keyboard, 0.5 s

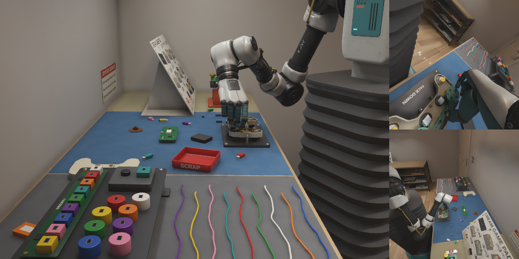R 125 325 1021, 0 100 0, 19 0 -98, 21, tips 16 21 107, 17 71 108, 6 44 68, -10 41 61, -21 40 55. Base. Camera 372, 0 31 95, 100 0 0

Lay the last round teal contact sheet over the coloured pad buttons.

> a1 f9 x3
